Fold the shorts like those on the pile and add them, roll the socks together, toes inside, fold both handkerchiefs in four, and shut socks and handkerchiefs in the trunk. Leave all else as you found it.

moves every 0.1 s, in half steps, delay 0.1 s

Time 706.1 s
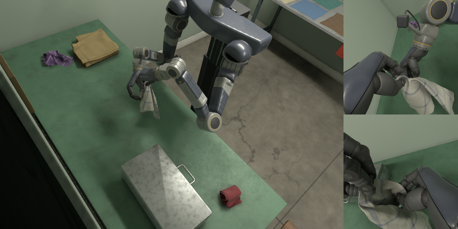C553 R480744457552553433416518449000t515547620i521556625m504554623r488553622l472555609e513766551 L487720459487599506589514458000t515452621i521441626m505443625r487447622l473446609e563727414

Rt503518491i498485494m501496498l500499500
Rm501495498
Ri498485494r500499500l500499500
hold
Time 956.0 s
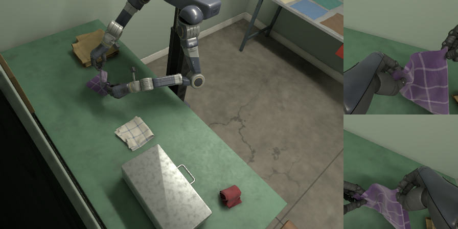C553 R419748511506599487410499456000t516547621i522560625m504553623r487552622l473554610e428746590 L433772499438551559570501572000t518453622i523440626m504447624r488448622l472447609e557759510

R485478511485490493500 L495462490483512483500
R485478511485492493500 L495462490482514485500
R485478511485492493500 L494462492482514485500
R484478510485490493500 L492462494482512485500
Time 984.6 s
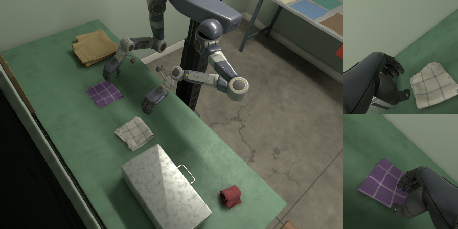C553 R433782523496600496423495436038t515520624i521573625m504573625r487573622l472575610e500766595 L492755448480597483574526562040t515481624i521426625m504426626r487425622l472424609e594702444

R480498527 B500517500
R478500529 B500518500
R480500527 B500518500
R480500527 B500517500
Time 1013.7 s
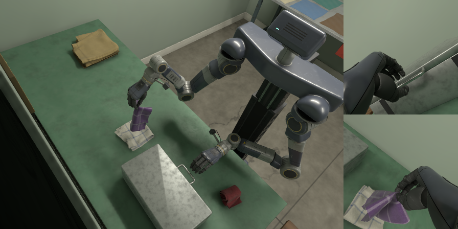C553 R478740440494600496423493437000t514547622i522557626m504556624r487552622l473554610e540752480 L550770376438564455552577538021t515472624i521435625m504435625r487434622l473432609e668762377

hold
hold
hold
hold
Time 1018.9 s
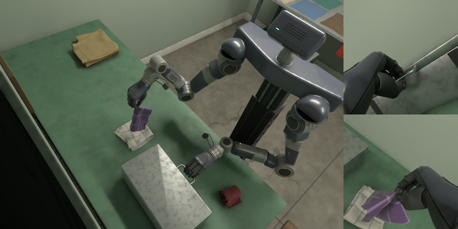C553 R477740440495600496423493437000t514547622i522557626m504556624r487552622l473554610e541752480 L542776372439565454552576539000t516457621i520442624m504442624r488440622l472440609e662764380

Li500512496l500502499
Lt503481491m501506498l501503499
Li500512496l501502499
Lt503480491m501506498
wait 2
Li499513495m500507497l500501500
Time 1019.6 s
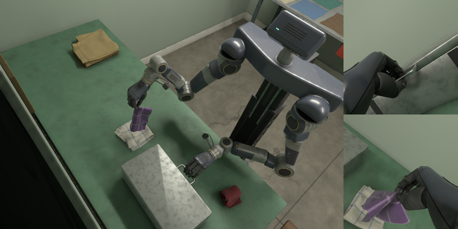C553 R478740440494600496422493437000t514547622i522557626m504556624r487552622l473554610e541752480 L542776372439565454552576538000t516457622i521443624m505443624r488441621l473442609e662764380

L505490504
L506486505
L506484505502500501500
L506484505
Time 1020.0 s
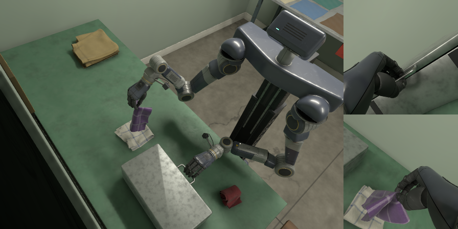C553 R477740440495600496422493437000t514547622i522557626m504556624r487552622l473554610e541752480 L542775372439565454552576539000t516457622i520443624m504444625r488441621l472441609e662764380

L506482505
L505482507500500500500
L505482507
L506482508502500501500
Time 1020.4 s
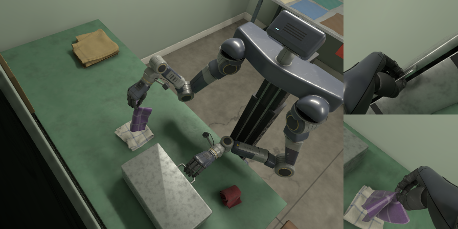C553 R477740440495600496422493437000t514547622i522557626m504556624r487552622l473554610e541752480 L542773372439565454552576539000t516457622i520443624m504444625r488441621l472441609e662764380

L506482508
L506480508502500501500
L506480508
L505482507502500501500
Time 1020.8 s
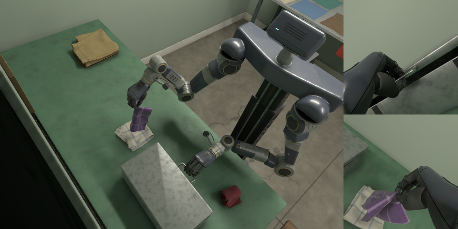C553 R477740440495600496423493437000t514547622i522557626m504556624r487552622l473554610e541752480 L542770372440566455553575539000t516457622i520443624m504444625r488440622l472441609e662764380

L505482507
L506480505502500501500
L505480504
L505482504500500500500
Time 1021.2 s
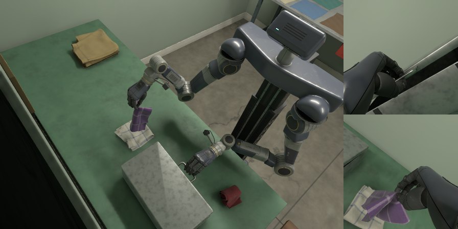C553 R477740440495600496422493437000t514547622i522557626m504556624r487552622l473554610e541752480 L542768372440567456553575540000t516457622i520443624m504444625r488440621l472441609e662764381

L505482504
L505480504502500501500
L505480504
L505482504502500501500
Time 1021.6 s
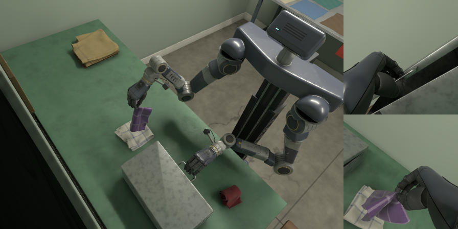C553 R477740440495600496422493437000t514547622i522557626m504556624r487552622l473554610e541752480 L541765372441567456554574540000t516456622i520443624m504444625r488441621l472441609e662764383

L505482504
L505480504500500500500
L503480503
L503482503502500501500
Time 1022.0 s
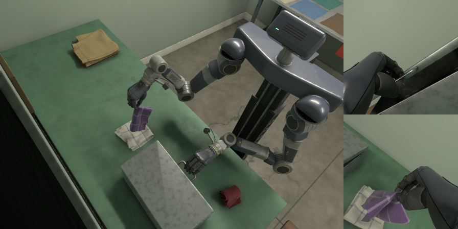C553 R477740440495600496422493437000t514547622i522557626m504556624r487552622l473554610e541752480 L541763372441568456555573540000t516456622i520443624m504444625r488441621l472441609e661765385

L505482504
L505482504502498501500
L505482504
L505486504502500501500
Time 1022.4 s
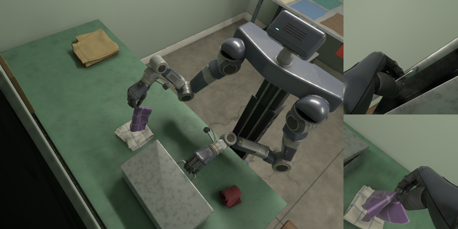C553 R477740440495600496422493437000t514547622i522557626m504556624r487552622l473554610e541752480 L540761371442569457555573541000t516456622i520443624m504444625r488441621l472441609e660765387

hold
hold
L500480503500500500500
L496466499501500498500
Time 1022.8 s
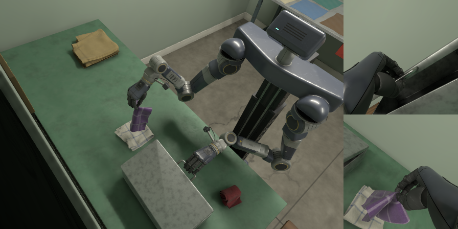C553 R477740440495600496422493437000t514547622i522557626m504556624r487552622l473554610e541752480 L540760371442569457555572541000t516456622i520443624m504444624r488441621l472441609e660765389

L493462496503500500500
L491462495503500500500
L491464495503500497500t502480491m500506497r500502499l501502499e465498570
L491464495
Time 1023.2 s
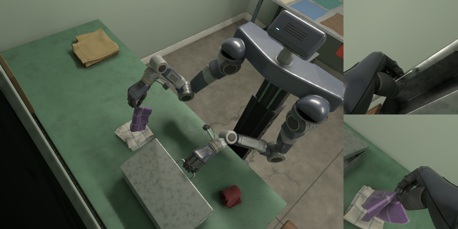C553 R478740440494600496423493437000t514547622i522557626m504556624r487552622l473554610e541752480 L538754370444571458557570542000t516456622i520444624m504445624r488442621l472441609e655766401

L489464494503500500500
L488464493503500500500
L488464493503500500500
L488468493503500500500
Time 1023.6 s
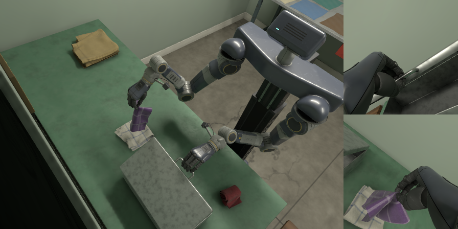C553 R478740440494600496423493437000t514547622i522557626m504556624r487552622l473554610e540752480 L535748368446573459559568544000t516456622i520445624m504447624r488442621l472441609e647765413

L493478496
L499488502500500500500
Lt502480490m500504498r500501500l501501500
Li500512495
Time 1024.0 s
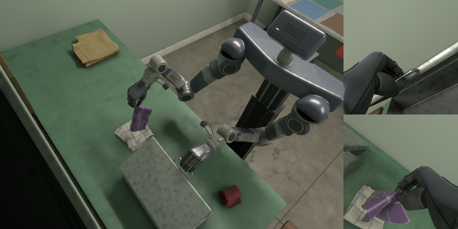C553 R478740440494600496423493437000t514547622i522557626m504556624r487552622l473554610e540752480 L533744366447574459560567544000t515456622i520445624m504447623r488442621l472441609e641763419

Ll501502500
Li500512496r500502500
L496486499502500501500
L486478491503500500500e457480537
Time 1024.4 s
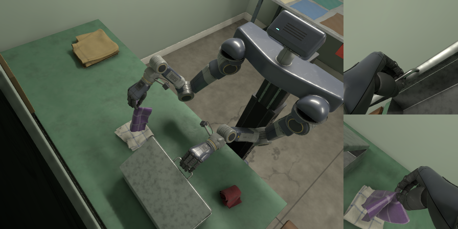C553 R478740440494600496423493437000t514547622i522557626m504556624r487552622l473554610e540752480 L533744366447574459560567544000t515455622i520445624m504447623r488442621l472440609e641763419

L483474489504502498500e445470548
L482472487504502498500t503479490m501503499r500503499l501503499e444466542
L480472486504500498500t503480491m501504499e445464535
L482474487t504481491i500511495e445462532
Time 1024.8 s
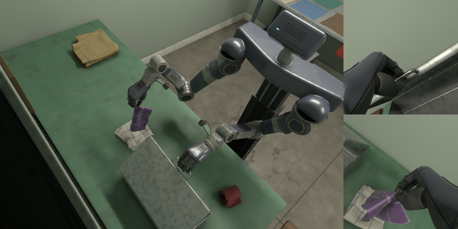C553 R478740440494600496422493437000t514547622i522557626m504556624r487552622l473554610e540752480 L529739364448576462561565545000t515455621i520446624m504448623r488444621l472440609e631757427

L482476487503500497500i500512495r500502500e446460531
L482474485503500497500t504481491e446458528
L480474483504500498500t504479490l501502500e447454523
L482478485r500502499e452454520
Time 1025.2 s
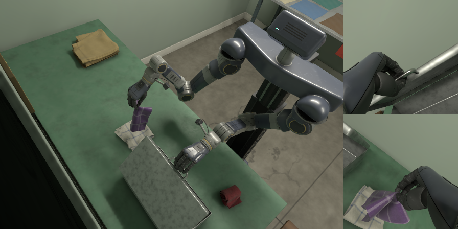C553 R478740440494600496423493437000t514547622i522557626m504556624r487552622l473554610e540752480 L525733360450578463563563547000t515454622i521447624m505449623r487447621l472440609e620749433

L491486490501500498500m500504498
L500494497l501503499
L503496500
Lt503479490
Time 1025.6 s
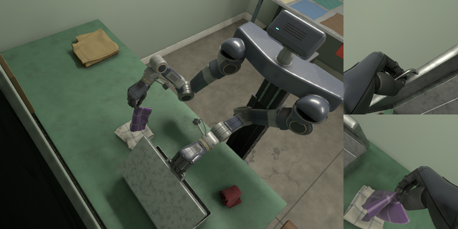C553 R477740440494600496422493437000t514547622i522557626m504556624r487552622l473554610e541752480 L522731358451579464564561547000t515453621i522446624m504449623r487448620l472440610e613743436

Li498513494
hold
L498494496500498500500t504479489
L489486485501498498500
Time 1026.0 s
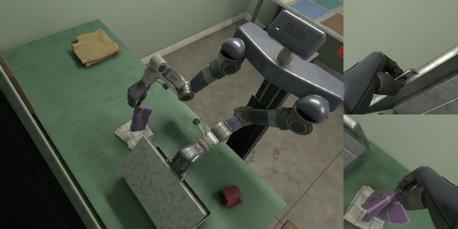C553 R478740440494600496422493437000t514547622i522557626m504556624r487552622l473554610e541752480 L522731358450579464564561547000t514453622i520446624m504449624r487448620l472440609e613743436

L483482480503498497500l501502500
L478482479503498497500
L478482479503498497500e458454504
L480482481503498497500m500505498l500502499e454426521
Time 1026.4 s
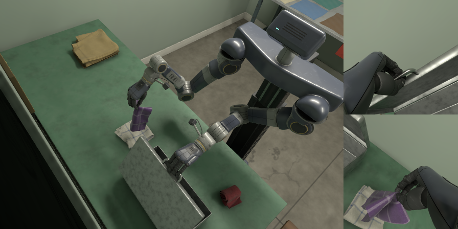C553 R478740440494600496422493437000t514547622i522557626m504556624r487552622l473554610e541752480 L517727354453581465565559549000t514453622i520446624m504449624r487448620l473441609e606738435

L483486483e459416528
L491490492501500498500e475442518
Le491478505
L503498500
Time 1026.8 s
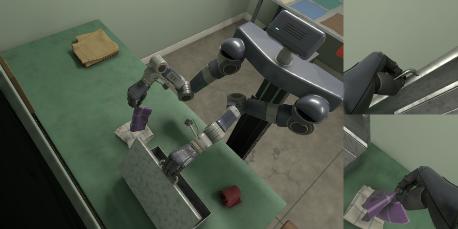C553 R477740440494600496422493437000t514547622i522557626m504556624r487552622l473554610e541752480 L513725351455582466565557550000t514453621i520446624m504449624r487448620l472442609e599723439

hold
hold
hold
hold
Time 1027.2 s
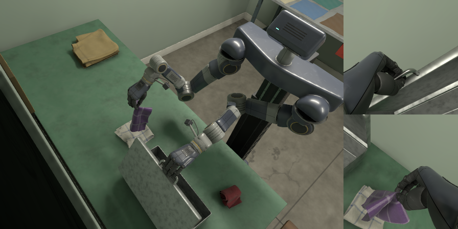C553 R478740440494600496423493437000t514547622i522557626m504556624r487552622l473554610e541752480 L513725351455582466565557550000t514452621i520446624m504449624r487448620l472442609e598723439

hold
hold
hold
hold
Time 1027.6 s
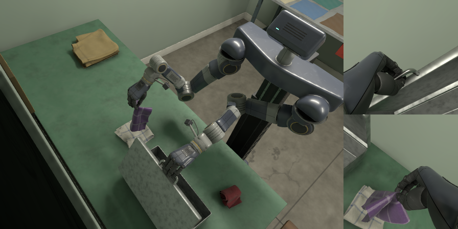C553 R478740440494600496423493437000t514547622i522557626m504556624r487552622l473554610e541752480 L513725351455582466565557550000t514452621i520446624m504449624r487448620l472442609e598723439

hold
hold
hold
hold
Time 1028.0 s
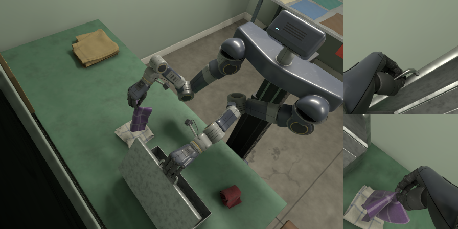C553 R478740440494600496422493437000t514547622i522557626m504556624r487552622l473554610e541752480 L513725351455582466565557550000t514452621i520446624m504449624r487448620l472442609e598723439

hold
hold
hold
hold
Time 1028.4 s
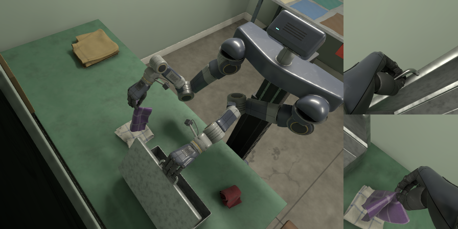C553 R478740440494600496423493437000t514547622i522557626m504556624r487552622l473554610e541752480 L513725351455582466565557550000t514452621i520446624m504449624r487448620l472442609e598723439

hold
Lt504482491i500513495m501504498
Lt503492496i501507497m501500499r500498501l501500500
Lt502505502i501501500m500496501r500495502l500499500
Lt501510503i501498501m500495502r500495502
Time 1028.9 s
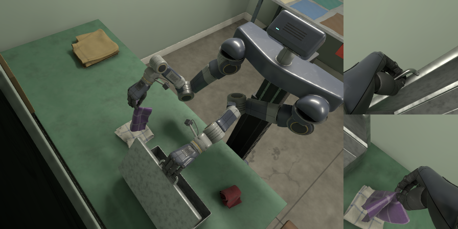C553 R478740440494600496423493437000t514547622i522557626m504556624r487552622l473554610e541752480 L513725351455582466565557550000t514453622i521445625m504448624r487447620l473441609e598723439

Lm500496501r500496501
Lt500506501
Lt500506500i500497500m500496500r500497500l500497500
Lt500506500m500497500
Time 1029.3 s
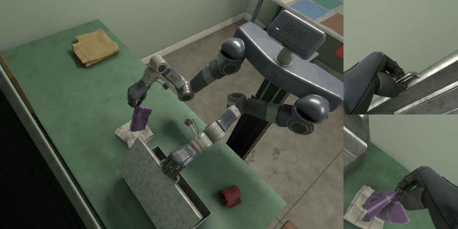C553 R478740440494600496422493437000t514547622i522557626m504556624r487552622l473554610e541752480 L513725352454582466565557550004t515463624i521443626m504443625r487442622l472441609e598723439

hold
hold
Lt500504500i500497500m500497500r500497500l500497500
Lt500504500
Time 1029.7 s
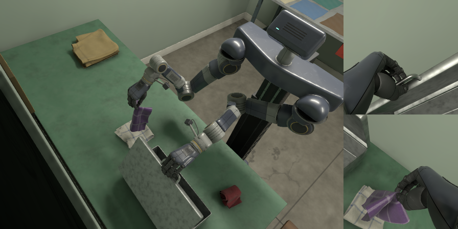C553 R478740440494600496423493437000t514547622i522557626m504556624r487552622l473554610e541752480 L514725352455582466565557550012t515468624i521441626m504440625r487440622l473438609e598723439

Lt500506500i500495500m500495500r500495500l500496500
Lt500505500
Lt500506500i500495500m500495500r500495500l500495500
Lt500505500
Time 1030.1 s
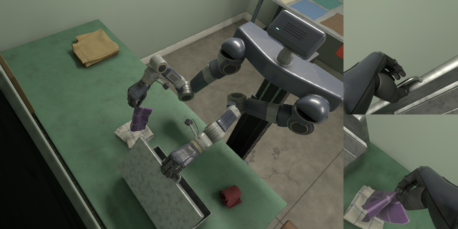C553 R478740440494600496423493437000t514547622i522557626m504556624r487552622l473554610e540752480 L514725352455582466565557550023t515474624i521436626m504435625r487435622l473433609e598723439

hold
Lt500501500
Lt500499501
Lt500498501
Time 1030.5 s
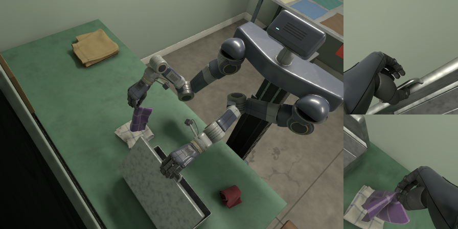C553 R478740440494600496423493437000t514547622i522557626m504556624r487552622l473554610e540752480 L514725352455582466565557550030t515478624i521433626m504432625r487432622l473430609e598723439

Lt500497501
Lt500497500
Lt500497500
hold
Lt500496499i500501500r500506500l500506500
Lt500491498i500504499m500502500
Lt501485496i500508498m500503499
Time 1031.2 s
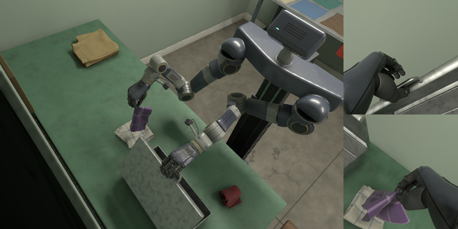C553 R478740440494600496423493437000t514547622i522557626m504556624r487552622l473554610e540752480 L514725352455582466565557550027t515475625i521433626m504432625r487433622l473431609e598723439

Lt501483496i500508498m500504499
Lt501489497
Lm500503500r500502500l500502500
Li500502500r500503500l500503500
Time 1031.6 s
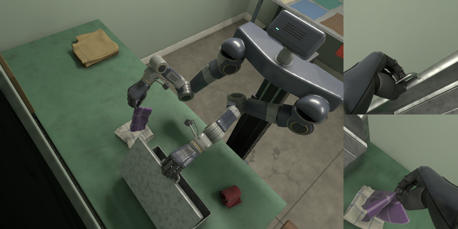C553 R477740440495600496423493437000t514547622i522557626m504556624r487552622l473554610e540752480 L513725351455582466565557550006t516460621i521442623m504436624r487438622l473436609e598723439

Lt500496499i500503500m500502500
Lm500502499r500502500l500503500
Lt500497500m500502500r500502500
Lt501496499i500502500m500502500r500502500l500502500
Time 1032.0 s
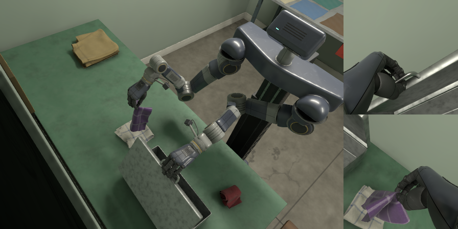C553 R478740440494600496422493437000t514547622i522557626m504556624r487552622l473554610e540752480 L513725351455582466565557550001t516458621i521445623m504439624r487441622l473439609e598723439

Lt501493498i500503499m500502500
Lt501495498
Lt500496499m500502500r500502500l500502500
Lt501494498i499504499m500502500
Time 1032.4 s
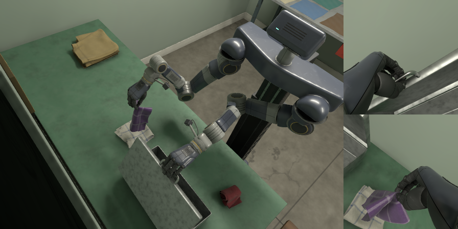C553 R478740440494600496423493437000t514547622i522557626m504556624r487552622l473554610e541752480 L513725351455582466565557550000t516456621i521446623m504441624r487443622l473441609e599723439

Lt502487495i499507498m500504499
Lt501490496i499506498m500502499
Lt500498499i500503499m500501500r500502500l500502500
Lt500506503i500499501m500497502
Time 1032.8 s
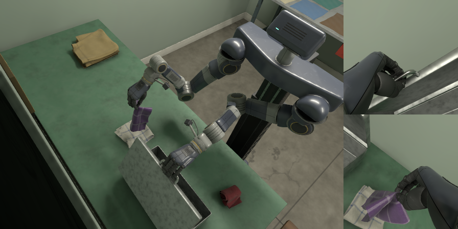C553 R478740440494600496422493437000t514547622i522557626m504556624r487552622l473554610e541752480 L513725351455582466565557550000t515455621i520445624m504445623r487445622l473443609e598723439

Lt500510503i501498501m500498502r500497500l500498500
Lt500504502m500498501r500501500l500501500
Lt501492497i500503498m500501499r500501500l500501500
Lt502479492i499509496m500504498
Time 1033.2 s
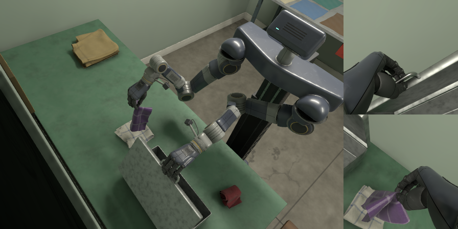C553 R478740440494600496423493437000t514547622i522557626m504556624r487552622l473554610e541752480 L513725352454582466565557550004t515462624i521444625m504442625r487445622l473443609e598723439

Lt503475488i499512495m500506497
Lt503482491i499509496m500504498
Lt503487494i499509497m500502499
Lt503483491i499511495m500503499
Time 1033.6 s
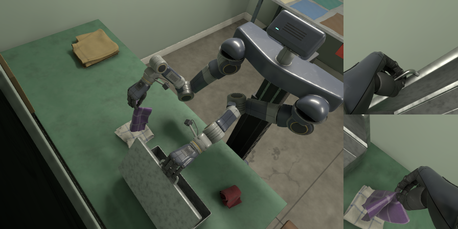C553 R477740440495600496422493437000t514547622i522557626m504556624r487552622l473554610e541752480 L513725351455582466565557550000t515453621i520446624m504446623r487446622l473444609e598723439

hold
Lt504482491i500512495r500501500
Lt504482491
hold
